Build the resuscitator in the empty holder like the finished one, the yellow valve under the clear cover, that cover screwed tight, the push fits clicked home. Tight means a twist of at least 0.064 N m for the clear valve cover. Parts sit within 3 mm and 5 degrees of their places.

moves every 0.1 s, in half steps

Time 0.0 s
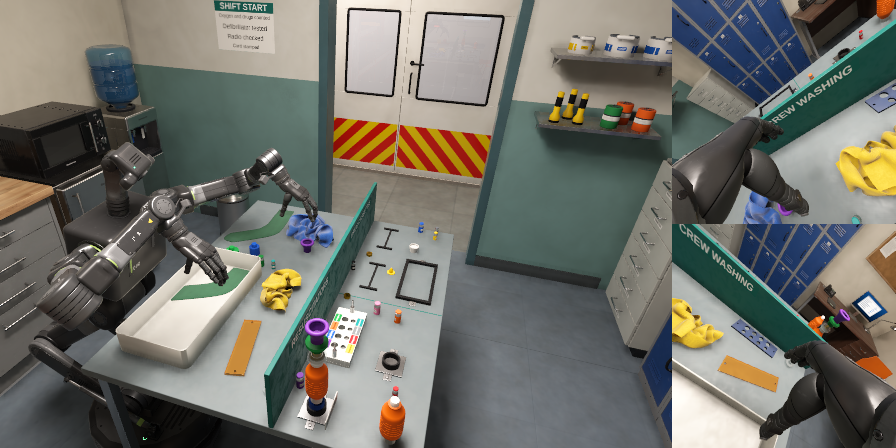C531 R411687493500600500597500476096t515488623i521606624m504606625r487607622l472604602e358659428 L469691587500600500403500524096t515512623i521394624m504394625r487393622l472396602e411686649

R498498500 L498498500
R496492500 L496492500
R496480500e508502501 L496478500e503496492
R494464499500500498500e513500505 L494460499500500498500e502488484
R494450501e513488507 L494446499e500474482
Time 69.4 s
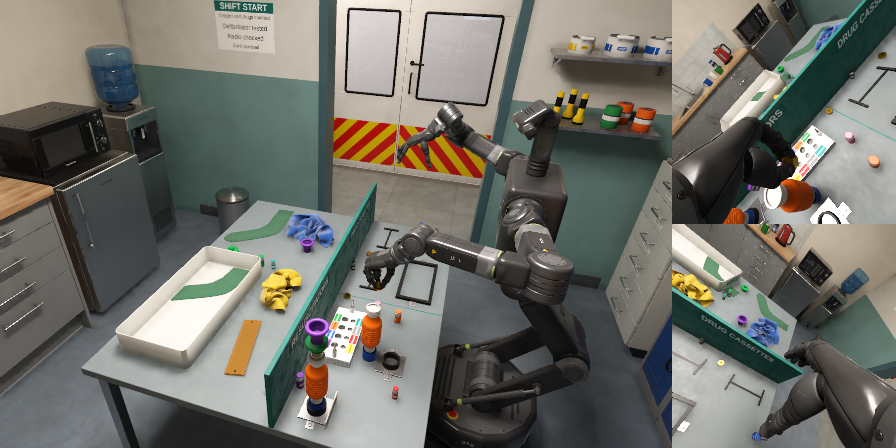C531 R578656636500600500406500535096t515488623i521606624m504606625r487607622l472604602e634644690 L535694494500600500585500448006t515464625i524445626m506442625r490459560l479459554e620644440

L477474408500456500500
L480488418500460500500
L484506443498472500500
L491522473498486500500
L497526492
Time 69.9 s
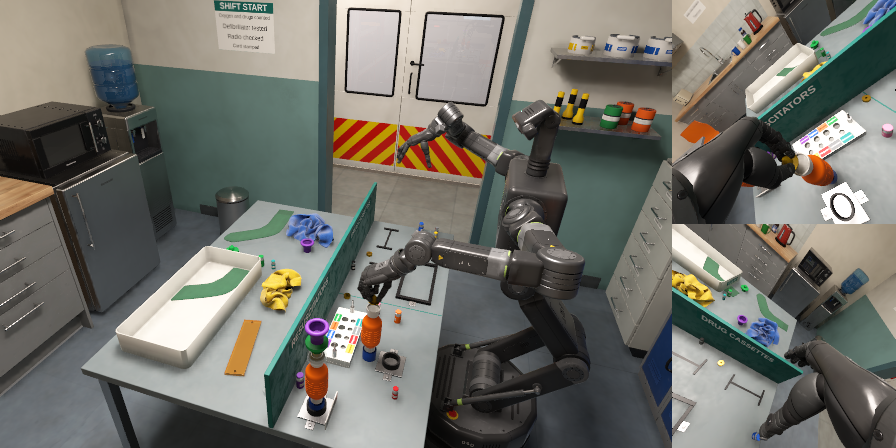C531 R578656636500600500406500535096t515488623i521606624m504606625r487607622l472604602e634644690 L531694479500600500595500470006t515464625i524445626m506442625r490459560l479459554e625640439

hold
hold
L502498502
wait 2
Lt501493498i499504498m500503499r500499499
L500498504
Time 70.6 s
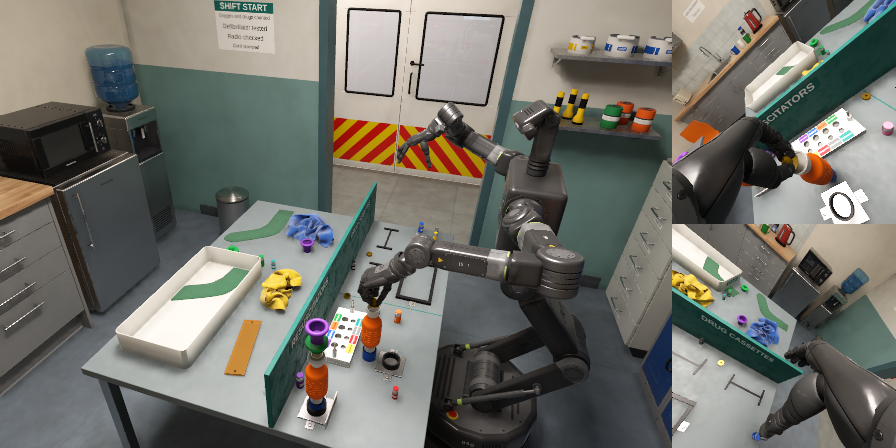C531 R578656636500600500406500535096t515488623i521606624m504606625r487607622l472604602e634644690 L531696479500600500595500470006t515464625i524445626m506442625r490459559l479459554e625640439

L501498506
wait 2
L500498502
hold
L500498502500498500500
L503502506
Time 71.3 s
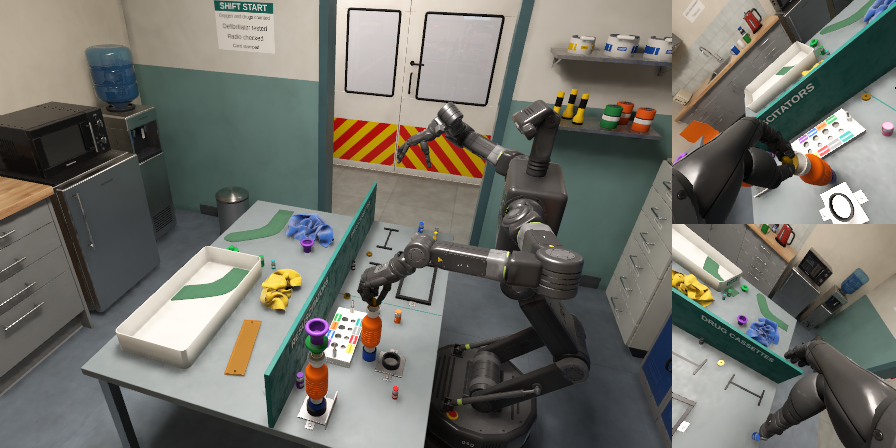C531 R578656636500600500406500535096t515488623i521606624m504606625r487607622l472604602e634644690 L531696479500600500596500470006t515464625i524445625m507442625r490458559l479459554e625640439

L503504508
L503506508
L503508506
L502510504
L500510502
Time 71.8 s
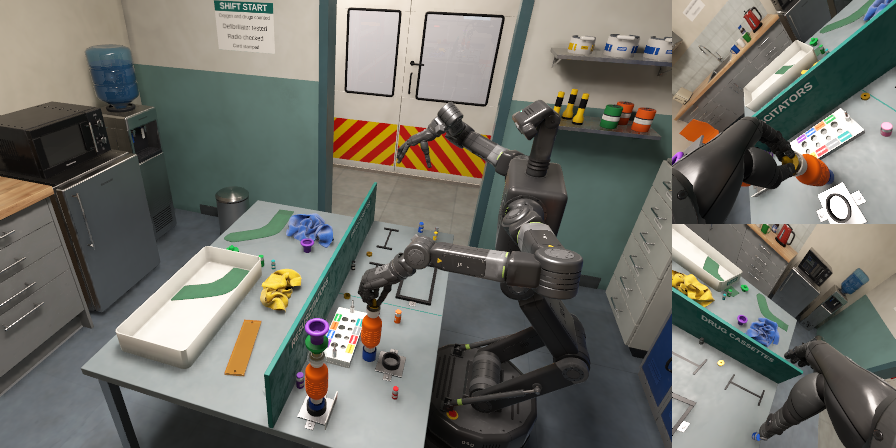C531 R578656636500600500406500535096t515488623i521606624m504606625r487607622l472604602e634644690 L531698480500600500596500471006t515464625i524445625m507442625r490458559l479459554e624640439

L500510502
L500510502
L502508504
L502504504
hold
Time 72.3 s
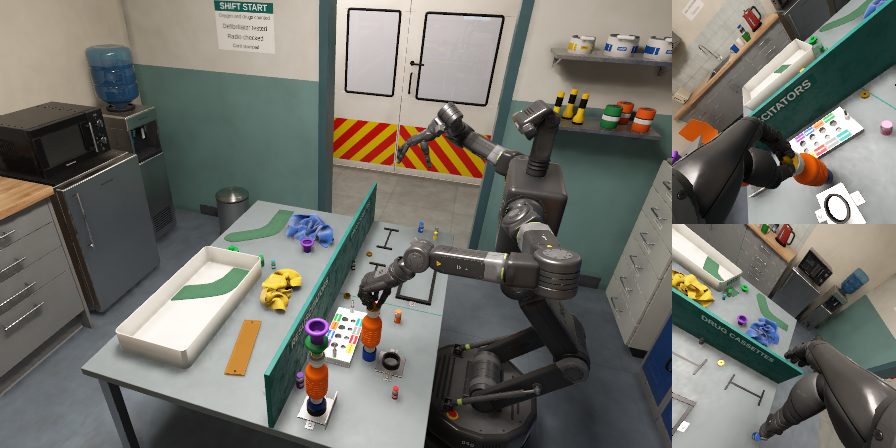C531 R578656636500600500406500535096t515488623i521606624m504606625r487607622l472604602e634644690 L532700480500600500596500471006t515464625i524445625m507442625r490458559l479459554e624640439

hold
hold
L500500500
hold
L500502502
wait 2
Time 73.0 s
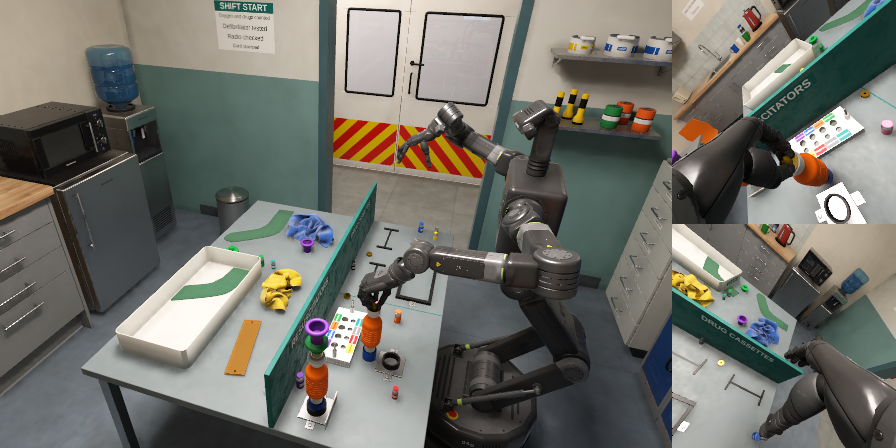C531 R578656636500600500406500535096t515488623i521606624m504606625r487607622l472604602e634644690 L531701480500600500596500471006t515464625i524446625m507442625r490458559l479459554e624640439

hold
L500498502t501496499i499502499m500502499
L500496502t500499500i500501500m500501500
L500494502t500501500i500499500m500499500
L500492502t500502500i500498500m500498500
L502490502t500502500i500497500m500497500
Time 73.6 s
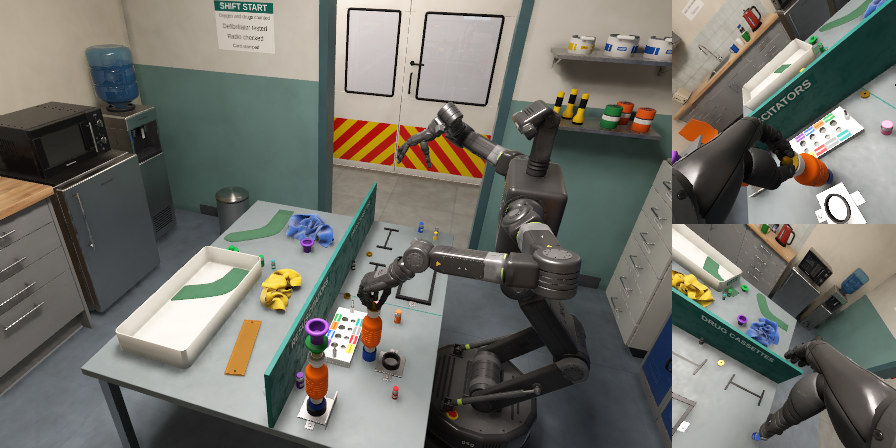C531 R578656636500600500406500535096t515488623i521606624m504606625r487607622l472604602e634644690 L531700480500600500596500471009t515466625i524444625m507440625r490458559l479459554e624640439

L502490502t500503500i500497500m500497500
L500490502t500507500i500491500m500493500r500500502l500500502
Lt500511500i500486500m500489500r500502503l500500503
L498494502t500515500i500483500m500484500r500502504
L496496502t500514500i500485500m500486500r500502503
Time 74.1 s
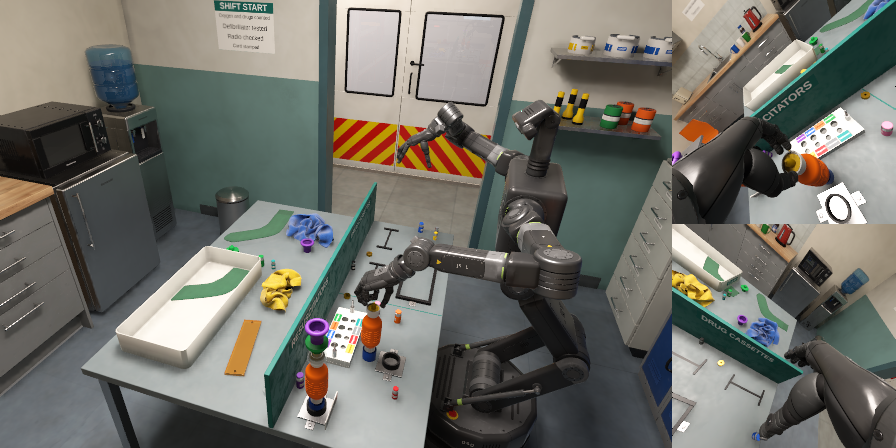C531 R578656636500600500406500535096t515488623i521606624m504606625r487607622l472604602e634644690 L531699480500600500596500471037t515479625i524427626m507425626r490460562l478460556e624640439

Lm500492500r500500502l500500502
Lr500500502
L502500500i499499500r500500502
L502502500r500500502l500501501
L502504502
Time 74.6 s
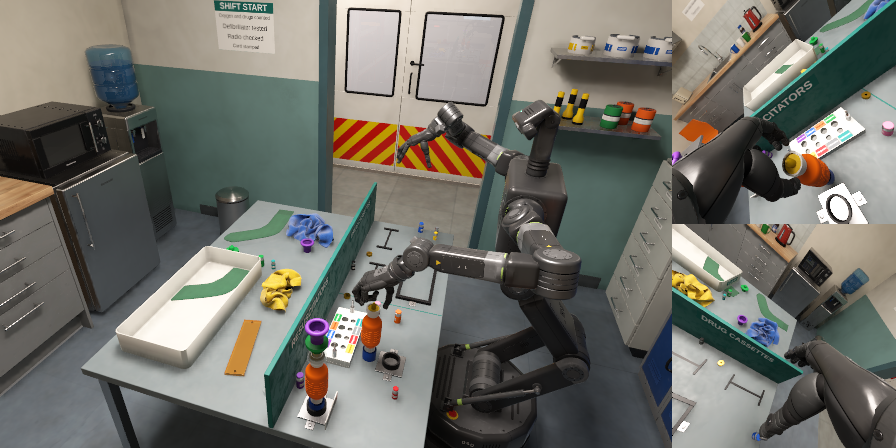C531 R578656636500600500406500535096t515488623i521606624m504606625r487607622l472604602e634644690 L531699480500600500596500471050t515486625i524421625m507420625r490460565l478460558e624640439

L500504502
L500506502l501500501
L500508502l501500501
L500510502
L500510502
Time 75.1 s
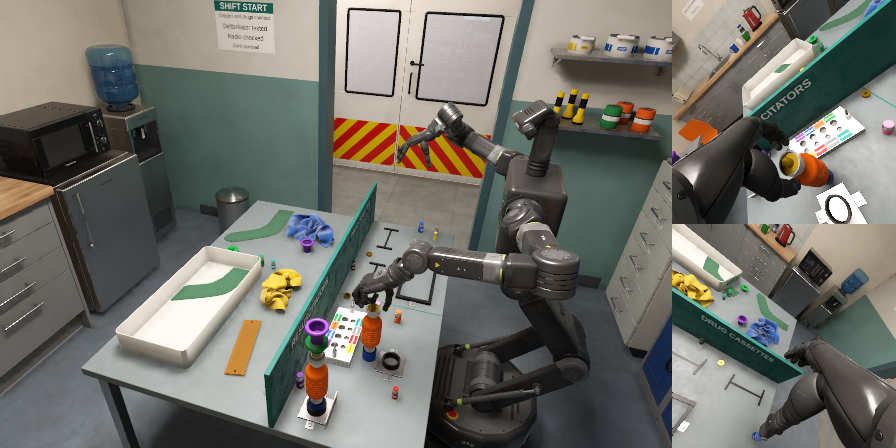C531 R578656636500600500406500535096t515488623i521606624m504606625r487607622l472604602e634644690 L531702480500600500596500471050t515486625i523421625m507420625r490460566l479461559e623640439

L500510502
L500508502
L502506502
L502502502
hold
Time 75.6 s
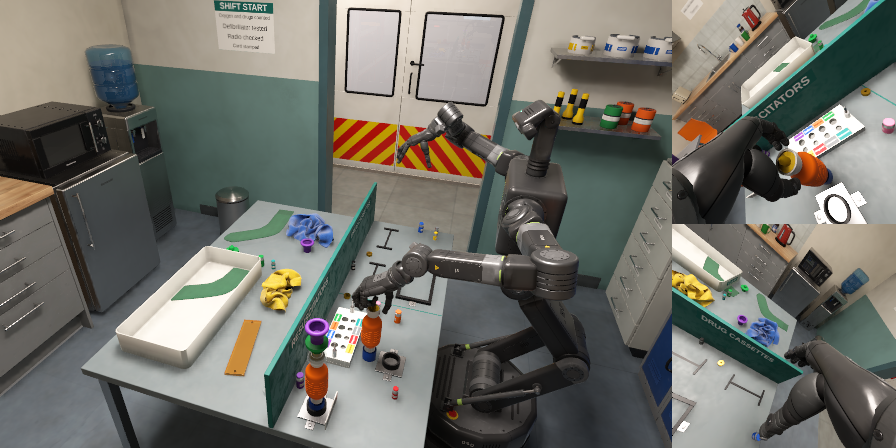C531 R578656636500600500406500535096t515488623i521606624m504606625r487607622l472604602e634644690 L531704480500600500596500471050t515486625i523421625m507420625r490460566l479461559e623641440

hold
L500498502t500495500i500505500m500505500
hold
Lt500495500i500505500m500505500
Lt500495500i500505500m500505500
Lt500495500i500505500m500505500
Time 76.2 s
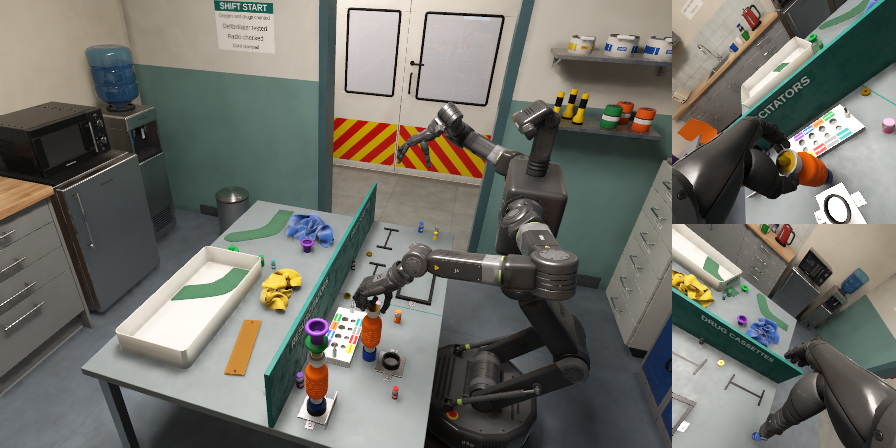C531 R578656636500600500406500535096t515488623i521606624m504606625r487607622l472604602e634644690 L531704480500600500596500471038t515480625i523428626m507427625r490460566l479461559e623641440

Lt500494500i500505500m500505500
Lt500499500i500505500m500503500
Lt500494498i500502499m500502499
Lt501486497i500505499m499505498r500499498l500500498
Lt502478495i499507498m499508497r500500497
L500496502t502480495i499509498m499509497l500500497
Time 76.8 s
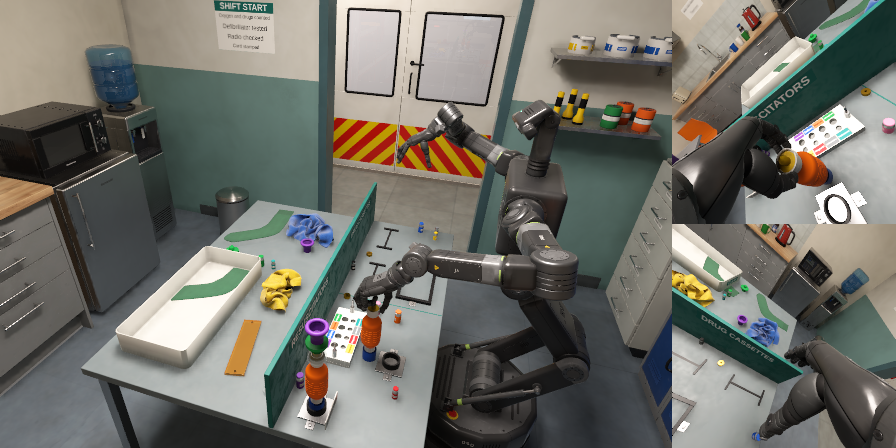C531 R578656636500600500406500535096t515488623i521606624m504606625r487607622l472604602e634644690 L531704480500600500596500471033t515477625i524430625m506429625r490460564l479460558e623641440

L500490502t502480495i499510498m500510497r500500497
L500484502t501481495r500500497l501499498
L502476502r500500497l501499498
L502468502r500500497l500499498
L502460502
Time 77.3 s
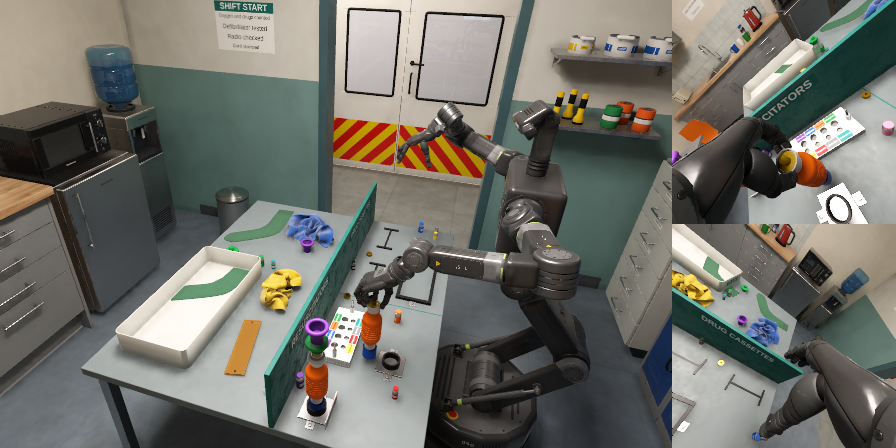C531 R578656636500600500406500535096t515488623i521606624m504606625r487607622l472604602e634644690 L531699480500600500596500471032t515477624i524430626m506429625r491460560l479459554e624640439

L506462499i498510497r500499497l500500498
L516470494
L527482491l500499498
L535490488
L537496486t502481495r499499499l500499498
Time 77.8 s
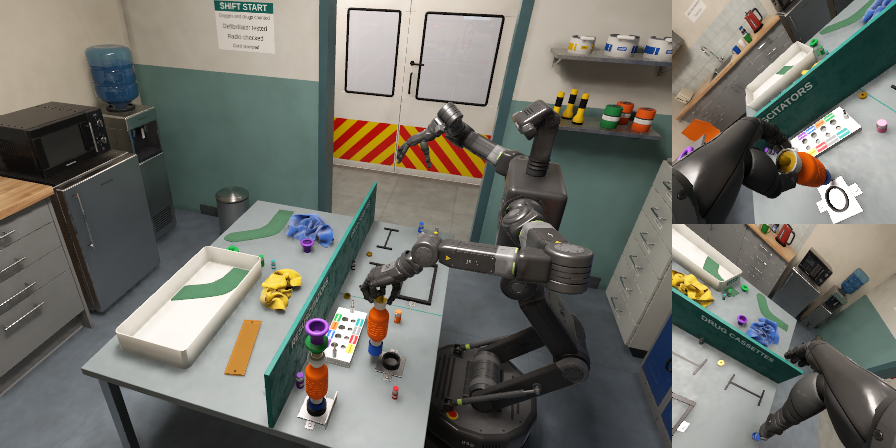C531 R578656636500600500406500535096t515488623i521606624m504606625r487607622l472604602e634644690 L536694478500600500596500471032t515477624i524431625m506429625r491459557l478458552e629636439

L537496486
L537498484
L537498486r500499499
L533498487
L529498489
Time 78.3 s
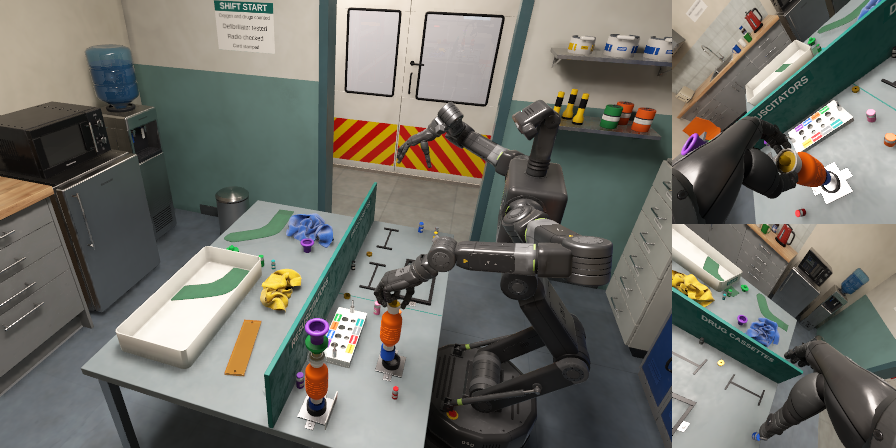C531 R578656636500600500406500535096t515488623i521606624m504606625r487607622l472604602e634644690 L545694474500600500596500471032t515477624i524431625m506429625r490458556l478458551e639631440

L519498492
L512500499
L506502501
hold
hold
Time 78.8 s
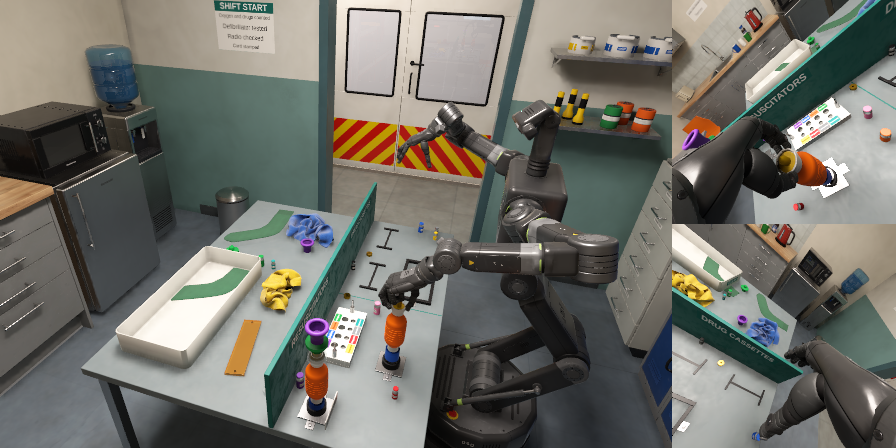C531 R578656635500600500406500535096t515488623i521606624m504606625r487607622l472604602e634644690 L547695473500600500596500471032t515477624i524431625m506429625r490458556l478458551e642630440

L498498502
hold
hold
hold
hold
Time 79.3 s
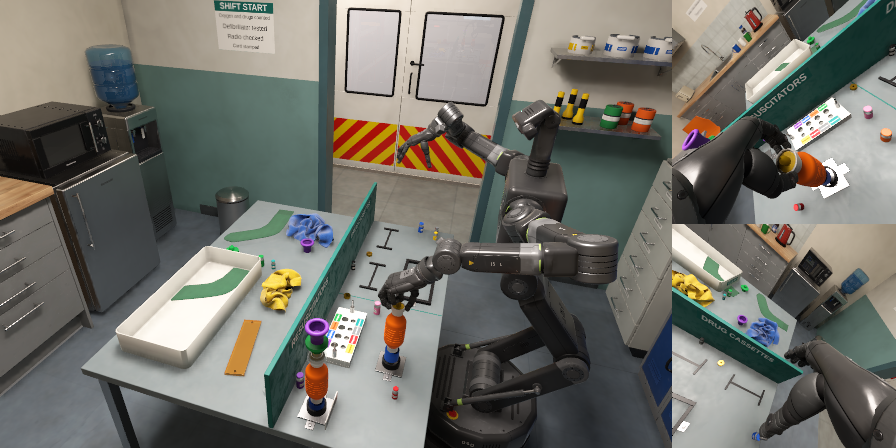C531 R578656635500600500406500535096t515488623i521606624m504606625r487607622l472604602e634644690 L547695473500600500596500471032t515477624i524431625m506429625r490458556l478458551e642630440

hold
hold
L502500504
L503502506
L503502508
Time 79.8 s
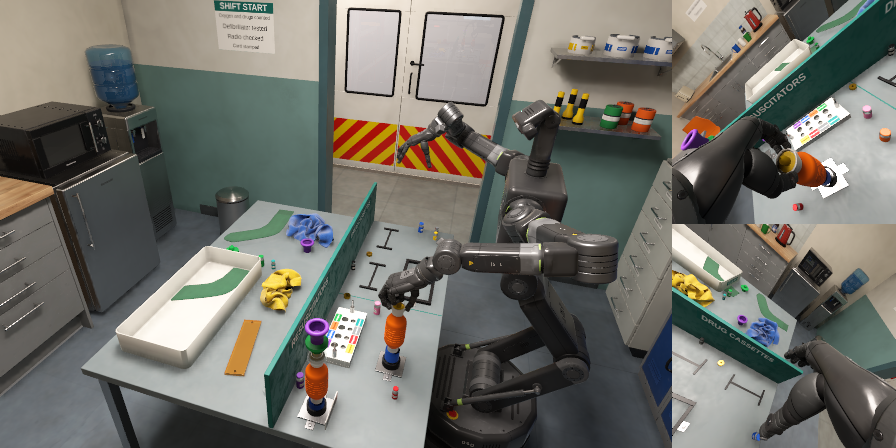C531 R578656635500600500406500535096t515488623i521606624m504606625r487607622l472604602e634644690 L547696473500600500596500471032t515477624i524431625m506429625r490458556l478458551e642630440

L501502508
L501504506
L500506504
L502506502
L502508502
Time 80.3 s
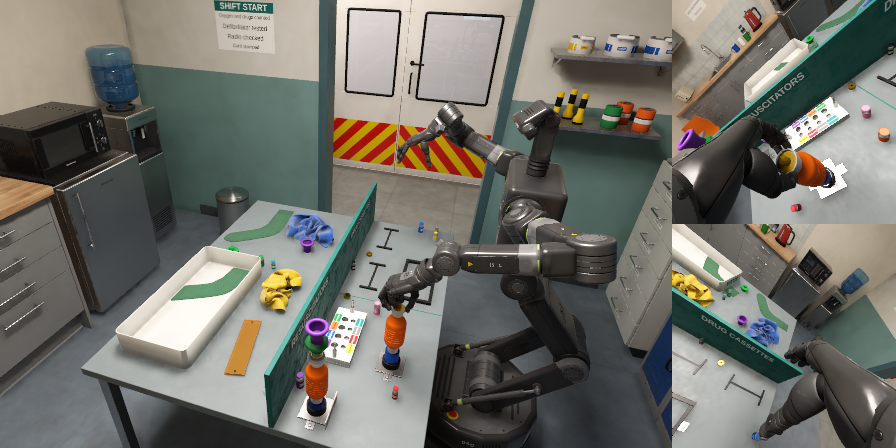C531 R578656636500600500406500535096t515488623i521606624m504606625r487607622l472604602e634644690 L547697474500600500596500471032t515477624i524431625m506429625r490458556l478458551e641630440

L500508500
L498508500
L498508498
L500508498
L500508496
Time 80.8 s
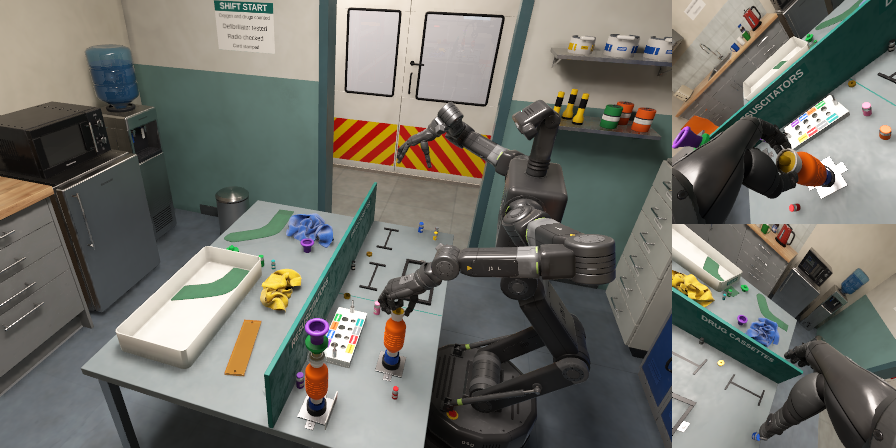C531 R578656635500600500406500535096t515488623i521606624m504606625r487607622l472604602e634644690 L547700473500600500596500471032t515477624i524431625m506429625r490458556l478458551e640630440

L500508496
L500508498
L500506502
L500506502
L500504502
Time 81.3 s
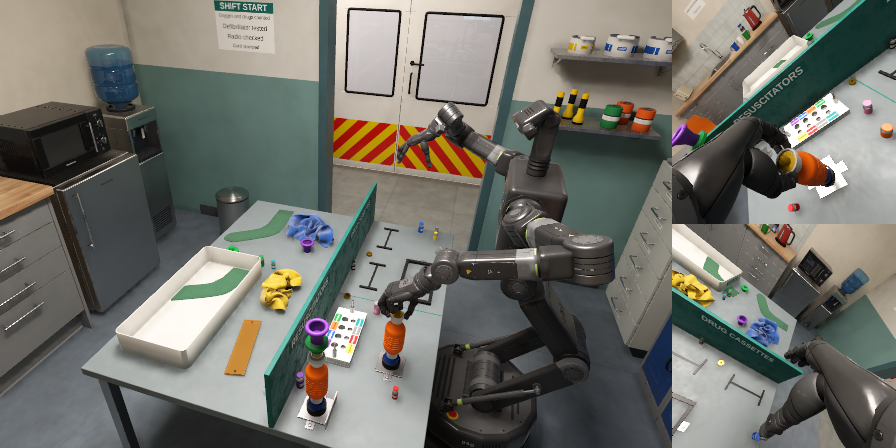C531 R578656636500600500406500535096t515488623i521606624m504606625r487607622l472604602e634644690 L547702473500600500596500471032t515477624i524430625m506429625r490458556l478458551e640631440

hold
L500498502
hold
L500498502
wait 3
Lt501483496i498509498r500499500
Lt500492499i499504500m500504499
Lt500501500i501500500m500499500r500501500
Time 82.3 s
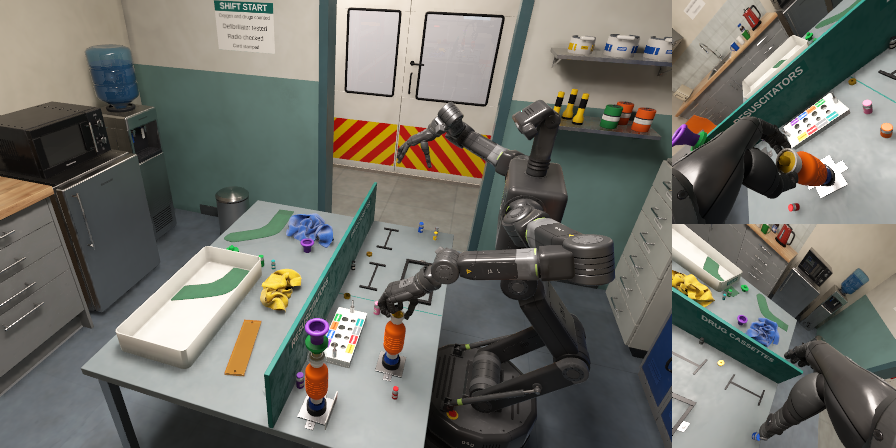C531 R578656636500600500406500535096t515488623i521606624m504606625r487607622l472604602e634644690 L547702473500600500596500471035t515479625i524430625m506428626r490458556l478458551e640631440

Li501499500r500501500
L500498502t500501500i500498500m500498500
Lt500501500i500498500m500498500
Lt500504500i500496500m500496500
Lt500505500i500495500m500495500r500500503l500502504
Lm500497500r500501503l500501503
Lt500502500r500502507l501502506
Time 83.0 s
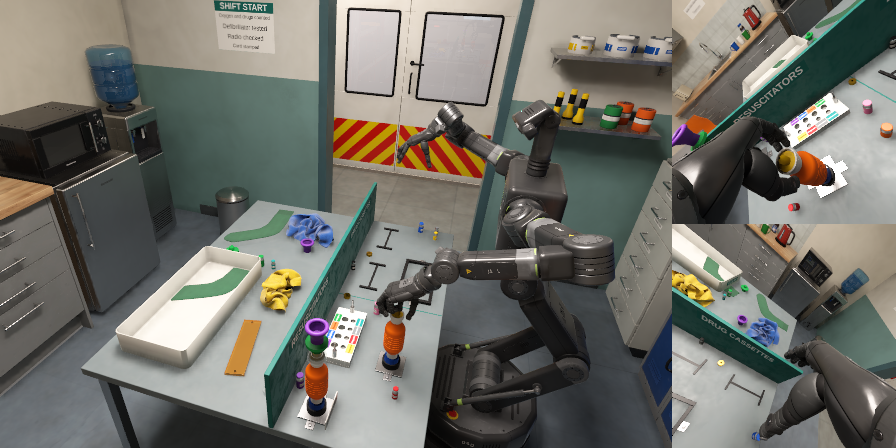C531 R578656635500600500406500535096t515488623i521606624m504606625r487607622l472604602e634644690 L547702473500600500596500471046t515484625i524423625m506423626r490459559l478460554e640631440

Lr500501505l500501503
L500496502l500500502
L500494502r500499503l500500502
L500486502r500500502
L500474502r500500502
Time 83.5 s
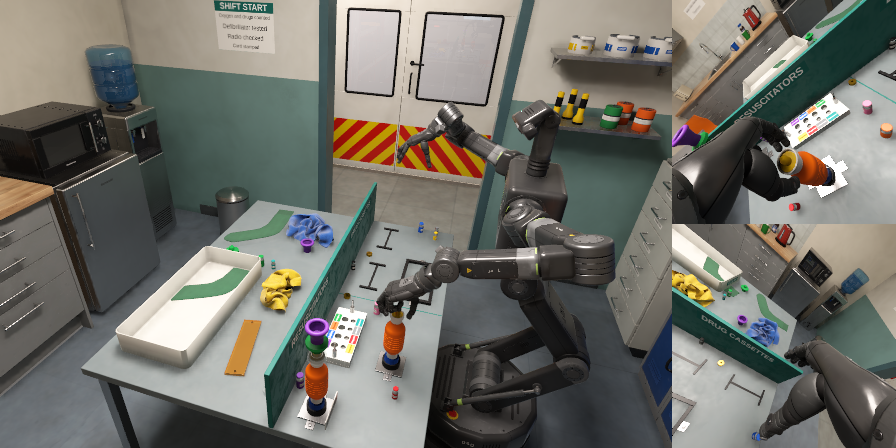C531 R578656635500600500406500535096t515488623i521606624m504606625r487607622l472604602e634644690 L547701473500600500596500471046t515484625i524423625m506423626r490459565l478461558e640631440

L500462502l500500502
L500456502r500500501
L500456504
L500458502
L500462502
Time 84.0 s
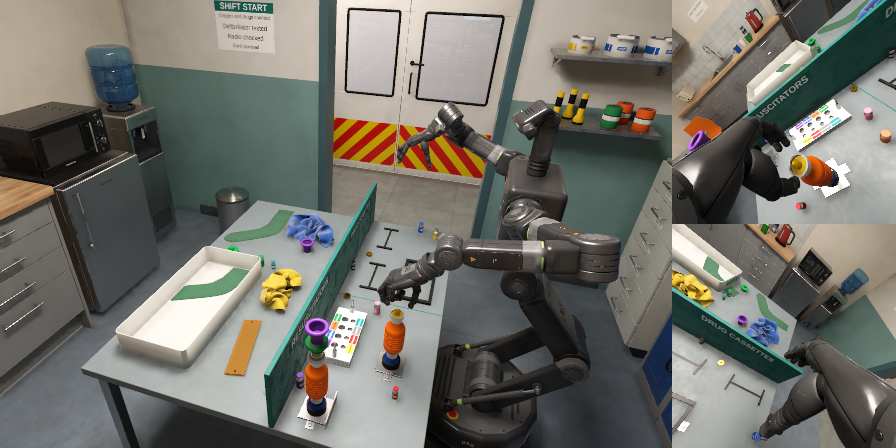C531 R578656636500600500406500535096t515488623i521606624m504606625r487607622l472604602e634644690 L547691473500600500596500471046t515484625i524423625m506423626r490459566l478461559e643630440

L500464502
L500474504
hold
hold
hold
B500501499
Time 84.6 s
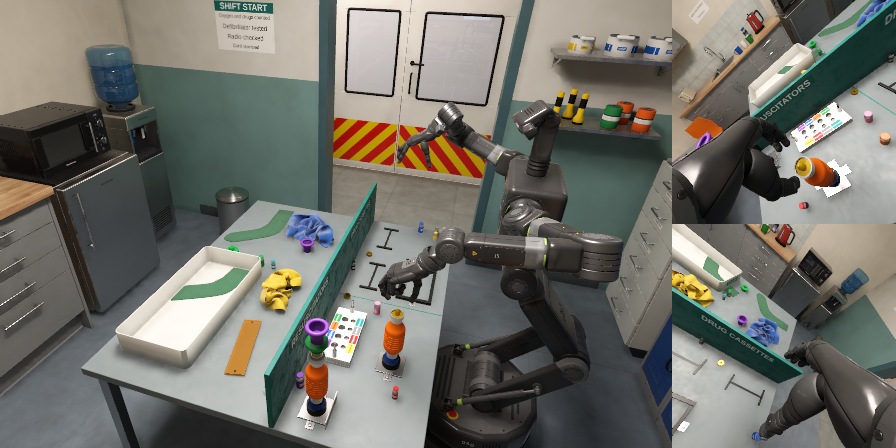C531 R578656636500600500406500535096t515488623i521606624m504606625r487607622l472604602e634644690 L547687473500600500596500471046t515484625i524423625m506423626r490459566l478461559e643629441

B501505492
B502511480
B503519468
B504526457
B505532447
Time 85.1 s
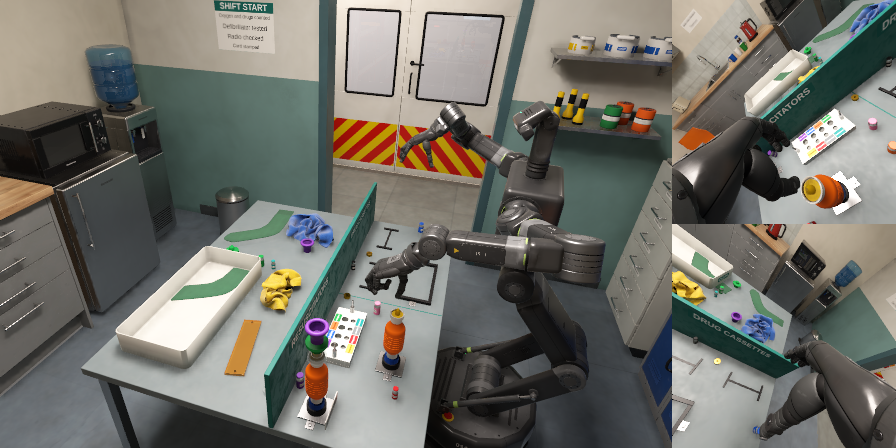C531 R581656637500600500410500543096t515488623i521606624m504606625r487607622l472604602e641644685 L536687478500600500593500463046t515484625i524423625m506423626r490459566l478461559e629629436

B506537437
B507540431
B508543426
B509545423
L498498504 B509546421
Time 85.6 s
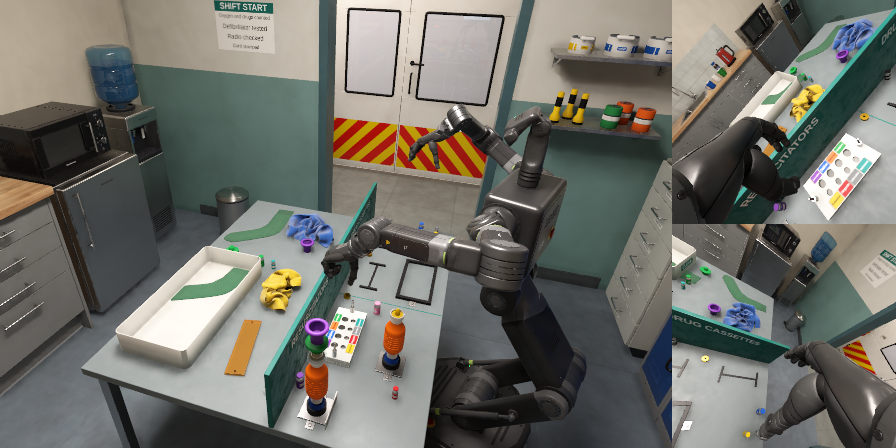C531 R589655637500600500424500565096t515488623i521606624m504606625r487607622l472604602e659644669 L504687495500600500580500440046t515484625i524423625m506423626r490459566l478461559e583629432

B509545422
B508543427
B507541430
B506536438
B505530448
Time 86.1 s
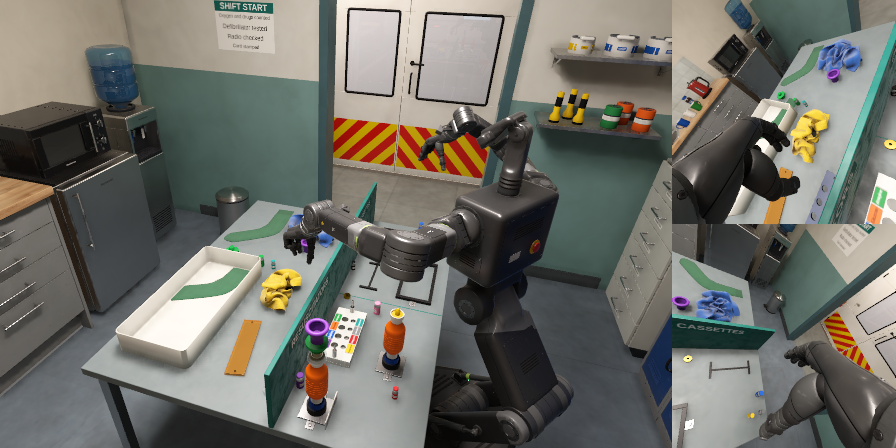C531 R596656636500600500444500583096t515488623i521606624m504606625r487607622l472604602e674644648 L476687521500600500561500421046t515484625i524423625m506423626r490459566l478461559e537629440

B504525458
B503519468
B502511481
B501504492
hold
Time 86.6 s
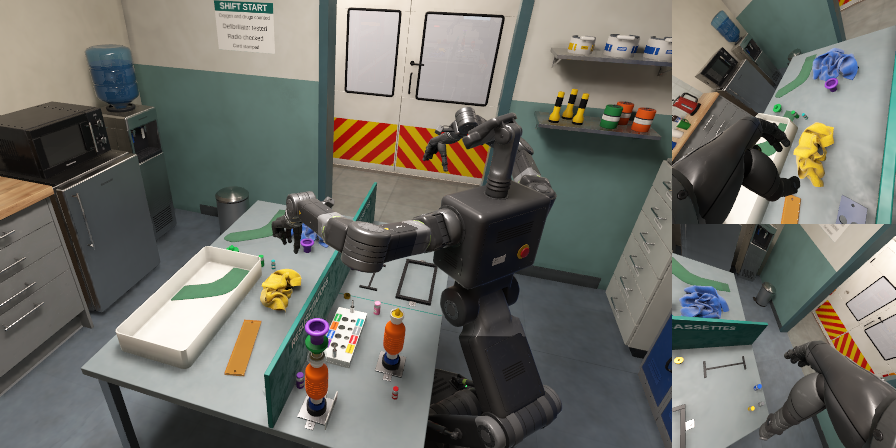C531 R599656635500600500452500588096t515488623i521606624m504606625r487607622l472604602e677644640 L468687533500600500553500415046t515484625i524423625m506423626r490459566l478461559e520629446

hold
hold
hold
hold
hold
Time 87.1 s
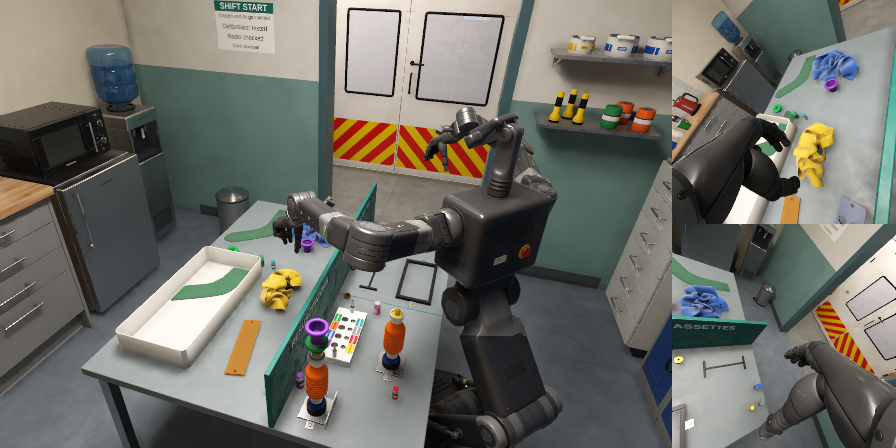C531 R599656635500600500452500588096t515488623i521606624m504606625r487607622l472604602e677644640 L469687533500600500553500415046t515484625i524423625m506423626r490459566l478461559e520629446

hold
hold
hold
hold
L497504488500490500500t500496500i500504500m500504500
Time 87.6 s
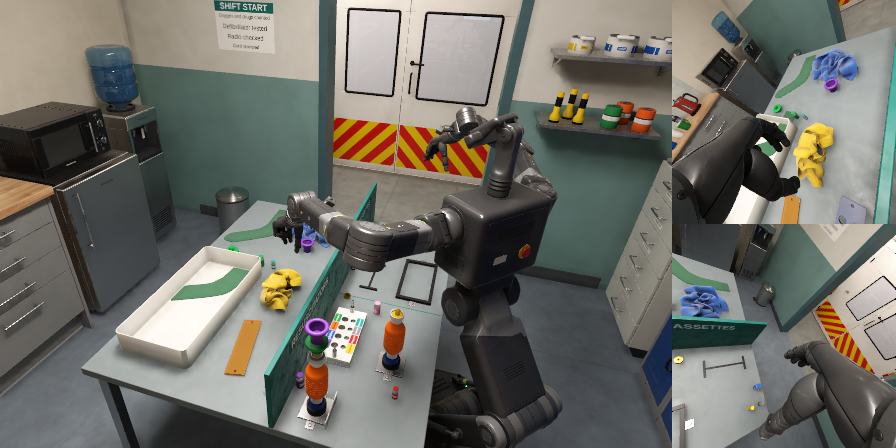C531 R599656636500600500452500588096t515488623i521606624m504606625r487607622l472604602e677644640 L469687533500600500553500415046t515484625i524423625m506423626r490459566l478461559e520629446

L491512473500480500500t500494500i500505500m500506500
L487518455500468500500i500505500
L484524443500460500500t500495500i500504500m500504500
L481528432500452500500t500495499m500503499l501500500
L478532426500448500500t500498500m500502500
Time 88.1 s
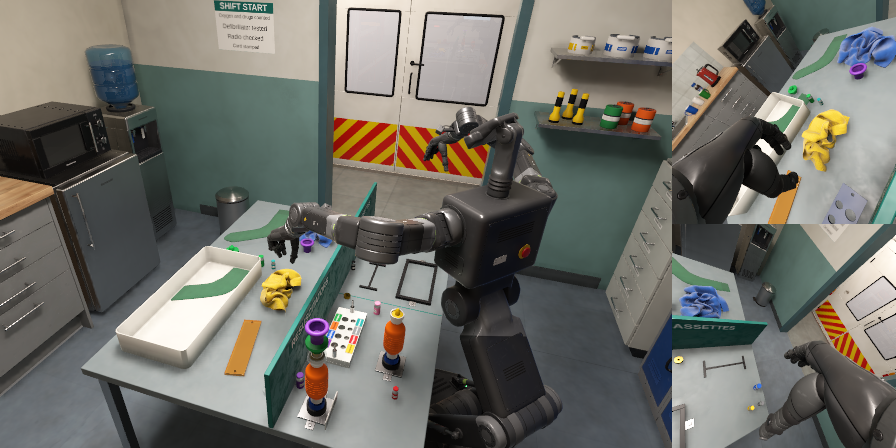C531 R599656635500600500452500588096t515488623i521606624m504606625r487607622l472604602e677644640 L465692522500600500574500433032t515477625i524430625m506429626r490459566l478460559e527623444

L476532424500446500500
L474534424500444500500
L476532424498444500500
L476532424498444500500
L476532422500444500500
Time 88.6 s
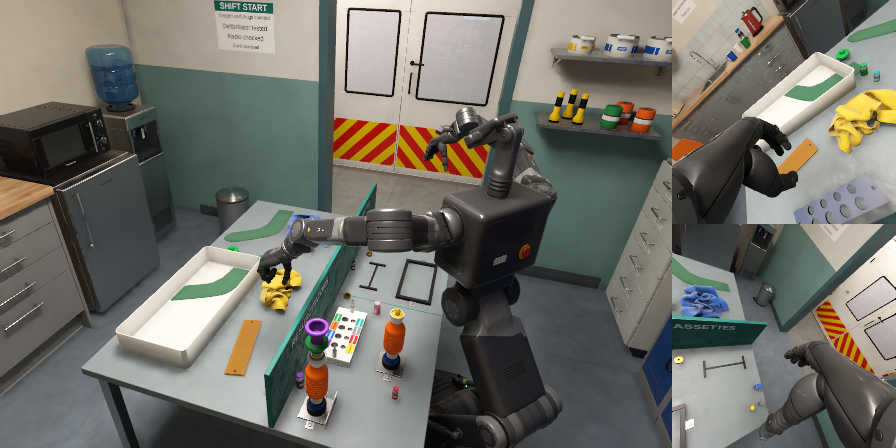C531 R599656635500600500452500588096t515488623i521606624m504606625r487607622l472604602e677644640 L459701502500600500597500474031t515476625i524430625m506430626r490459566l479460559e531618444

L476534424500444500500
L476534424500444500500
L476532424498444500500
L474532424498444500500
L477532426498444500500
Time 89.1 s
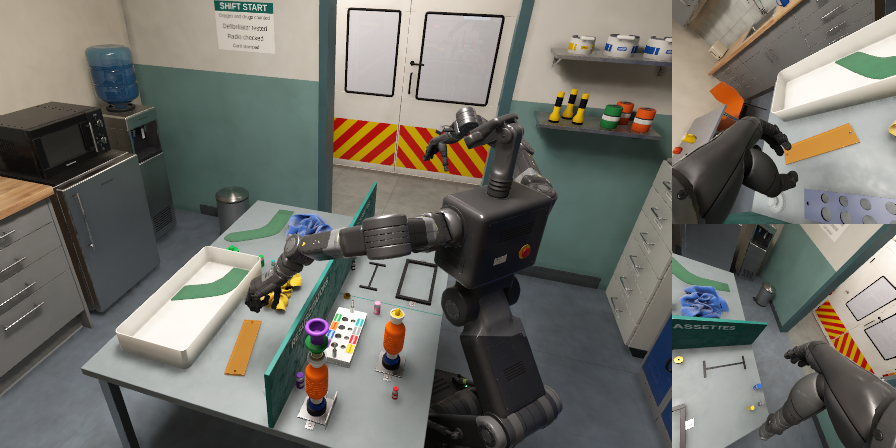C531 R599656635500600500452500588096t515488623i521606624m504606625r487607622l472604602e677644640 L453709483500600500598500521031t515476625i524430625m506430626r490459566l479460559e529622443

L476532424500444500500
L476532424500444500500e476526502
L476532424498446500500
L477532426498446500500
L476534422498444500500
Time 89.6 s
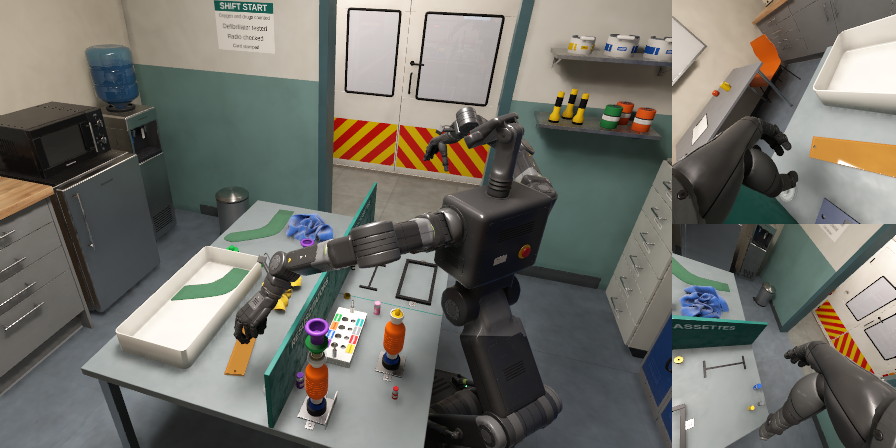C531 R599656635500600500452500588096t515488623i521606624m504606625r487607622l472604602e677643640 L446718463500600500577500564031t515476625i524430625m506430626r490459566l479460559e523627444

L476534424500444500500
L477532426500446500500
L477532428498448500500
L479532436498452500500
L483532449498462500500
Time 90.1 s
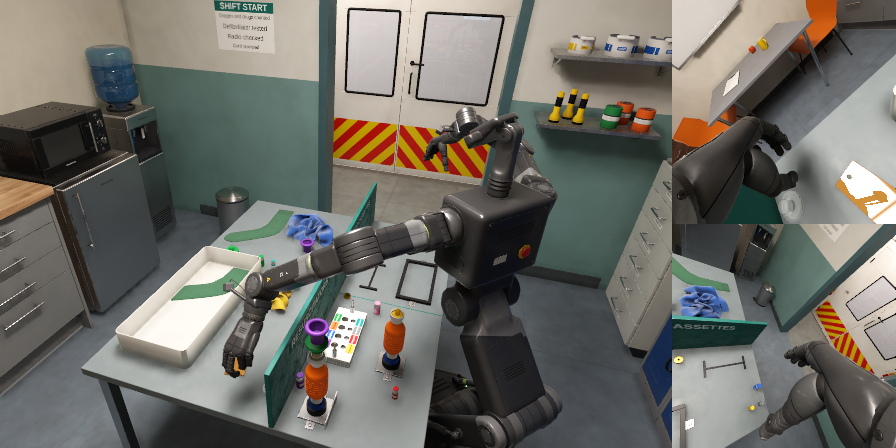C531 R599656635500600500452500588096t515488623i521606624m504606625r487607622l472604602e677644640 L440727445500600500541499591031t515476625i524430625m506430626r490459566l479460559e514635449

L491532471498478500500
L497530490
L502520500500498500500
hold
L500498502
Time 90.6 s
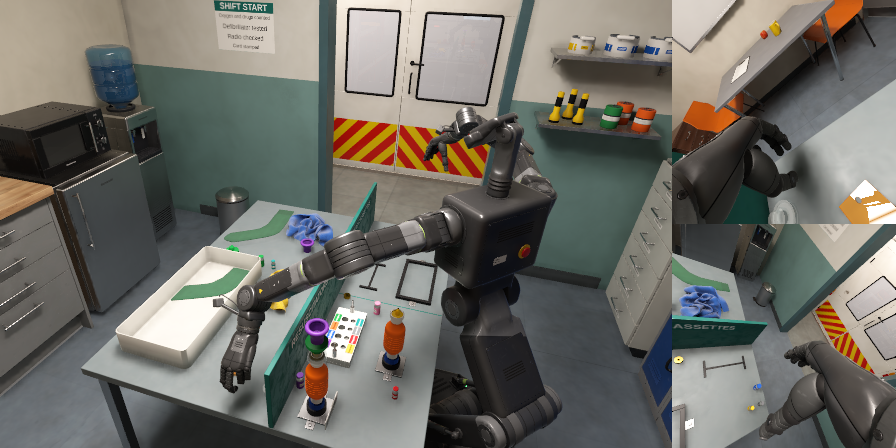C531 R599656635500600500452500588096t515488623i521606624m504606625r487607622l472604602e677644640 L439734440500600500531500595031t515476625i524430625m506430626r490459566l479460559e510639451

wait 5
L500496504
hold
hold
hold
L509500507497500494500
L519502512494500484500
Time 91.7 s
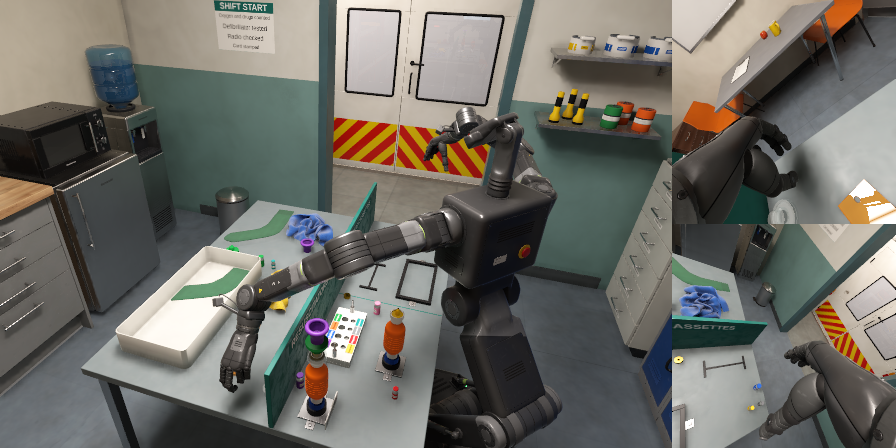C531 R599656635500600500452500588096t515488623i521606624m504606625r487607622l472604602e677644640 L439733441501600500531500595031t515476625i524430625m506430626r490459566l479460559e510639451

L528504517491500475500
L534506521489500469500
L541508526486500463500
L545510528486500459500
L545512526486500459500
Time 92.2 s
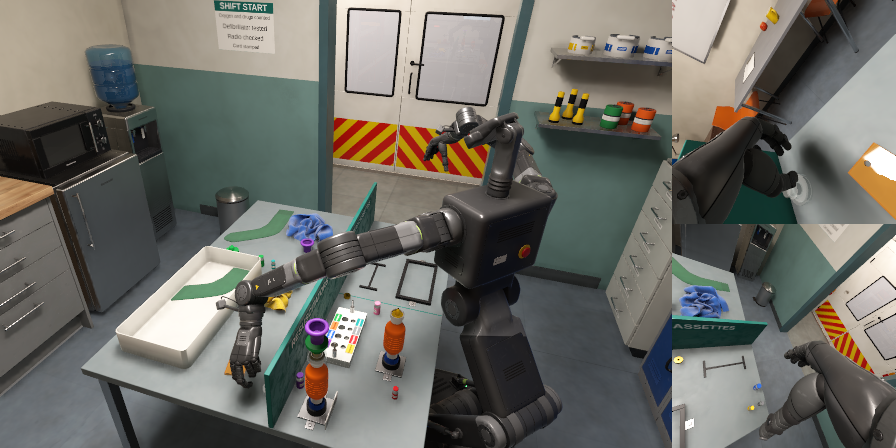C531 R599656635500600500452500588096t515488623i521606624m504606625r487607622l472604602e677644640 L449735445528595490531500595031t515476625i524430625m506430626r490459566l479460559e505643456

L544516522488500463500
L539526512491500473500
L535534505494500482500
L528534499
L520524498
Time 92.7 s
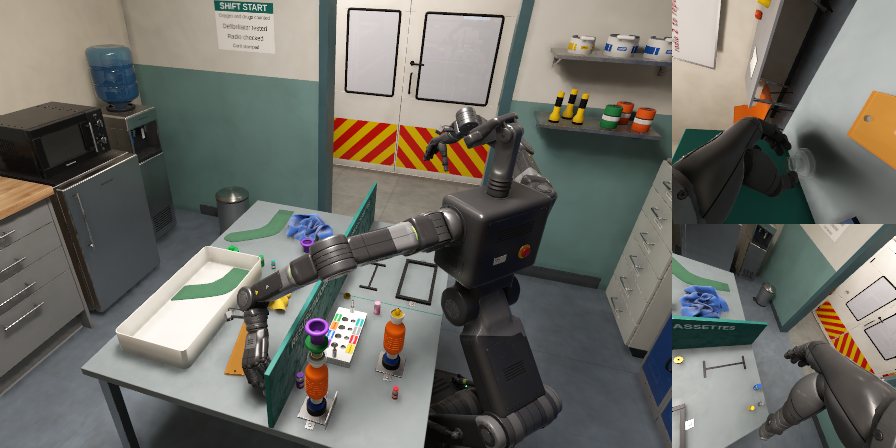C531 R599656636500600500452500588096t515488623i521606624m504606625r487607622l472604602e677644640 L459742448547587484531500595031t515476625i524430625m506430626r490459566l479460559e501648461

L512512499
hold
hold
hold
Lt500494500i500505500m500506500
hold
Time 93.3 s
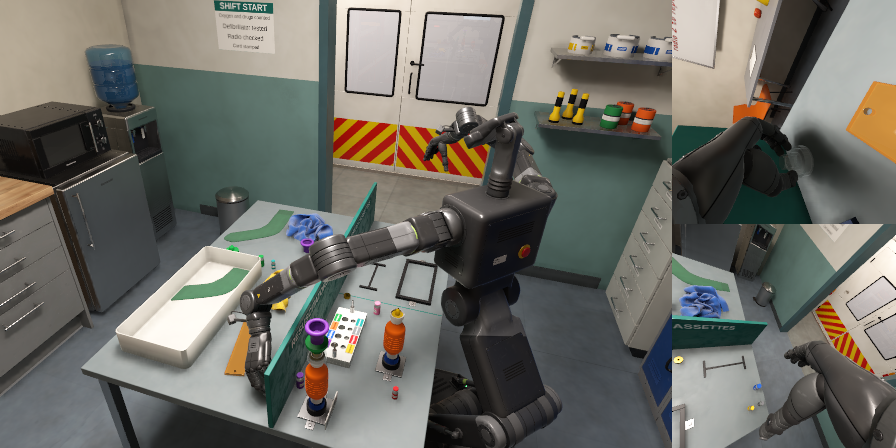C531 R599656636500600500452500588096t515488623i521606624m504606625r487607622l472604602e677644640 L460744447547587484531500595026t515474625i524432626m506433626r490459566l479460559e501648461

Lt500494500i500505500m500506500
Lt500499500i500503500m500506500
Li500501500m500506500
Lt500496499i499502499m500501499
Lt501490498i499503499m500501498r500500499l500500499
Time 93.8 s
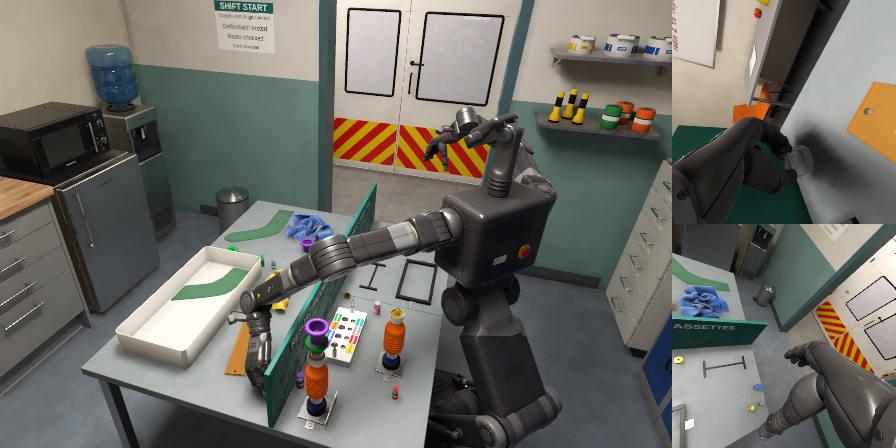C531 R599656636500600500452500588096t515488623i521606624m504606625r487607622l472604602e677644640 L460744447547587484531500595021t515473625i524435625m506438626r490459566l479460559e501648461

Li499504499r500500497l500500497
L500496500m500503499
L498490500r500500497
L490488499r500500497l500500498
L479490494l500500498
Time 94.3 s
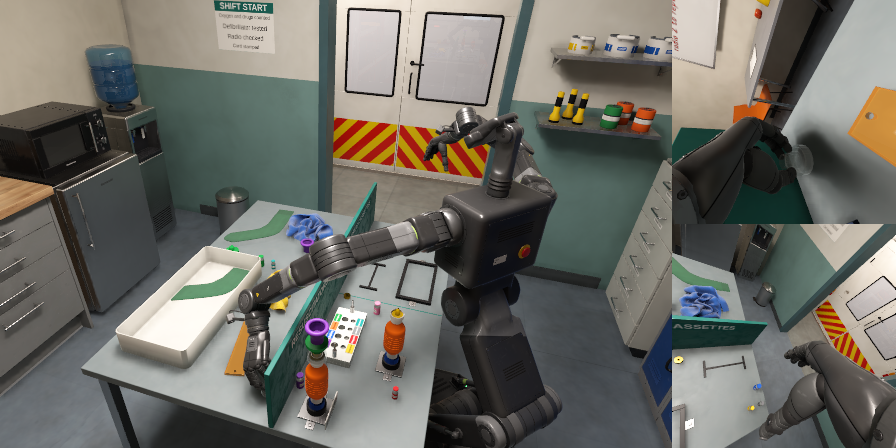C531 R599656635500600500452500588096t515488623i521606624m504606625r487607622l472604602e677644640 L458743447547587484531500595020t515471625i524434626m506438625r491460561l479460556e501648461

L467494491t501492498i500505499r499500497l500499498
L459496488l500499498
L454498486r500499498l500499498
L454498486t501491498i499506499m500504499r500499498l500499498
L454498486
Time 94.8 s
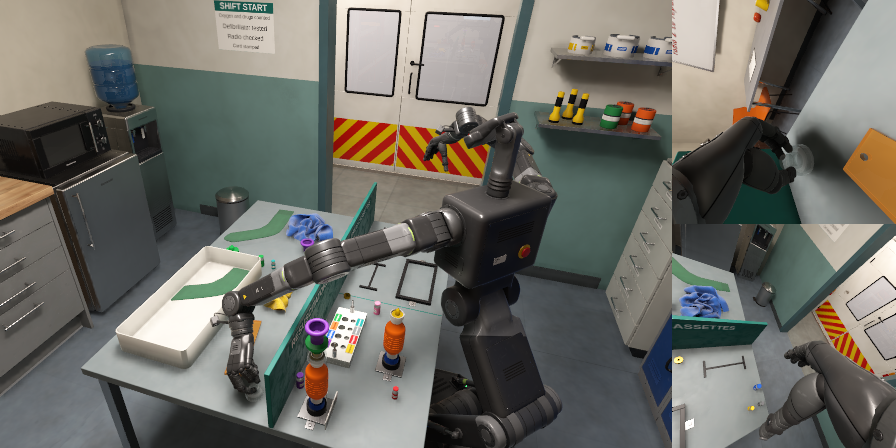C531 R599656635500600500452500588096t515488623i521606624m504606625r487607622l472604602e677644640 L448743443548587485531500595018t515470625i524435626m506439625r490459558l478459553e498654465

L454496486
L456498486
L463498488
L475502490
L487506495
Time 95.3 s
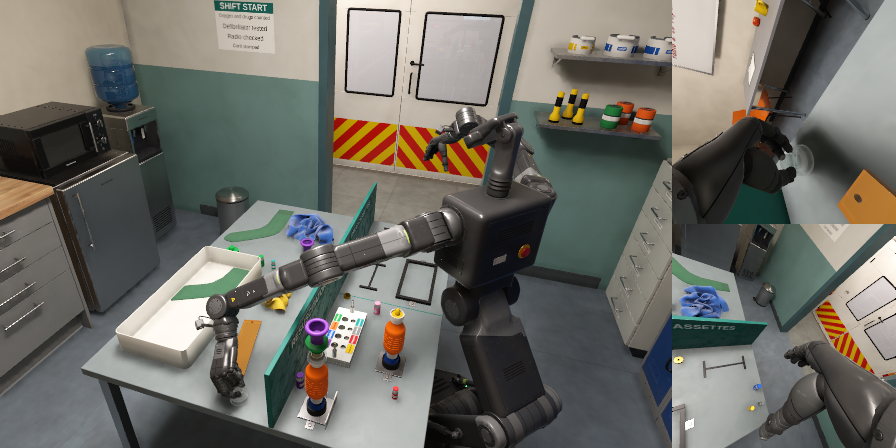C531 R599656636500600500452500588096t515488623i521606624m504606625r487607622l472604602e677644640 L439743441548587485531500595018t515470625i524435626m506439626r490459558l478459552e494663473

L498506500
hold
L502500502
hold
hold
